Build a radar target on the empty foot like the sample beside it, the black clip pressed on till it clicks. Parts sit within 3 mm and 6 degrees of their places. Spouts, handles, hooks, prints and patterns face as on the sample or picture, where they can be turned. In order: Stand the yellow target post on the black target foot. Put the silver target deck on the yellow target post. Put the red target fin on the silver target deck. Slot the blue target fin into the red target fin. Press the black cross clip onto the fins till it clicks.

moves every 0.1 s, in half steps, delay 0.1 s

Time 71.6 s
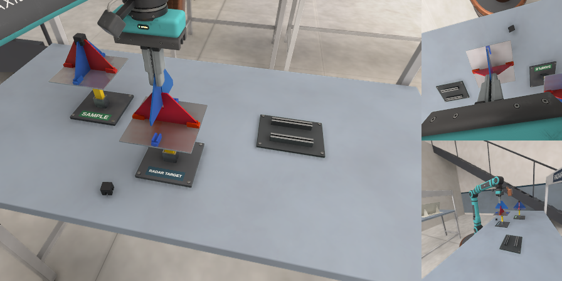C546 R477581361499600498402500520003

R499512499
R500512497
R500512497
R499512499
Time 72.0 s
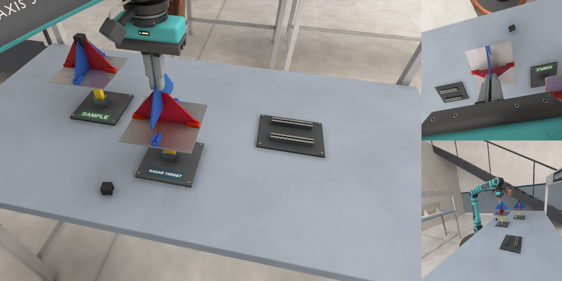C546 R477584361499600498402500520003

R497510500
R499510501
R500510503
R500512503
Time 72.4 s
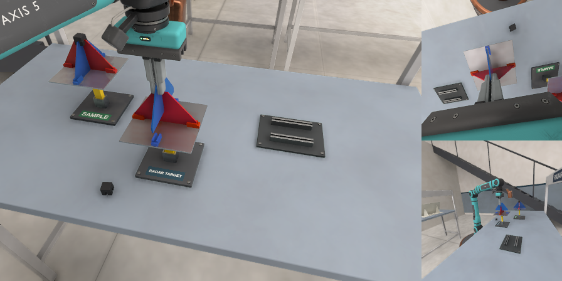C546 R477586361499600498402500520003

R500512500
R499512499
R499510496
R497510497
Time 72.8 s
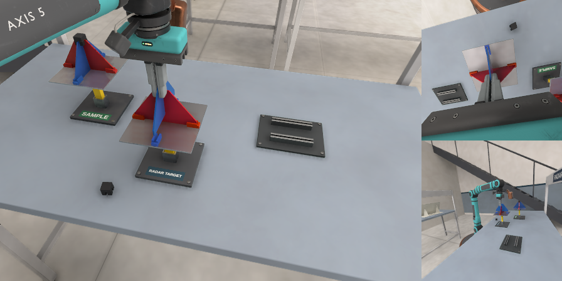C546 R477589362499600498402500520003

R497510497
R499512499
R499512499
R499512499
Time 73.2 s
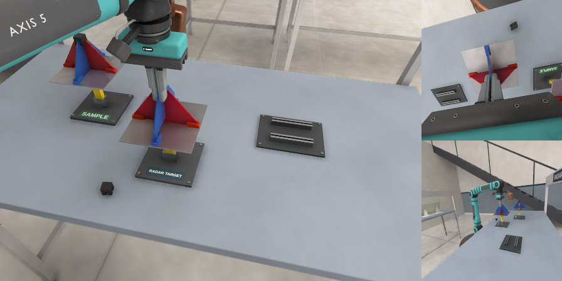C546 R477591362499600498402500520003

R497512497
R497512497
R497508497
R499504499
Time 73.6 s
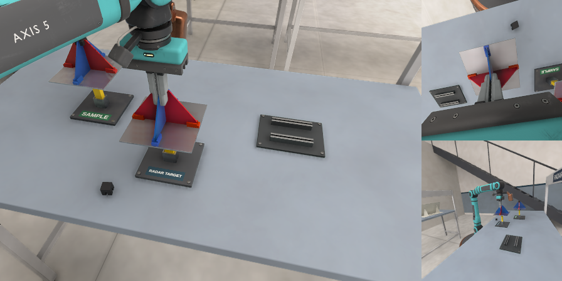C546 R477594362499600498402500520003

hold
hold
R499500496500500500515
hold
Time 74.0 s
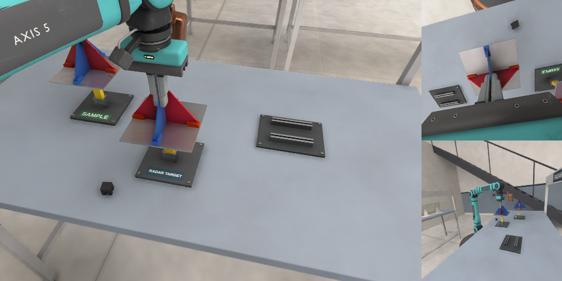C546 R477594362499600499402500520003

hold
hold
R499492499
R499482499
